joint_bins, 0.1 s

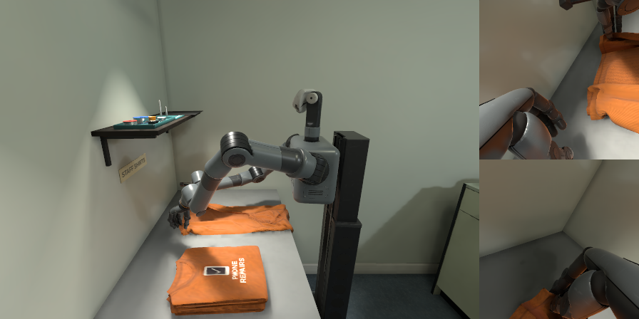R joints 44 16 -35 61 -2 -86 101, 718 -212 73, 16 3 -99, 44 -90 4, 0, tips 15 38 124, 24 52 125, 6 53 126, -13 48 121. L joints 108 49 -142 97 25 -7 107, 637 117 117, -1 0 -100, -90 44 1, 25, tips 17 -26 123, 25 -67 125, 6 -67 124, -14 -68 121. Torso joints 686. Base. Camera 240 998 722, 12 -95 -29, -99 -13 -2

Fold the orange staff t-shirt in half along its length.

129 124 127 125 127 128 130 0 128 128 128 128 128 128 128 128 128 128 128 128 128 128 128 128 128 128 128 65 128 128 128 128 128 128 128 128 128 128 128 128 128 128 128 128
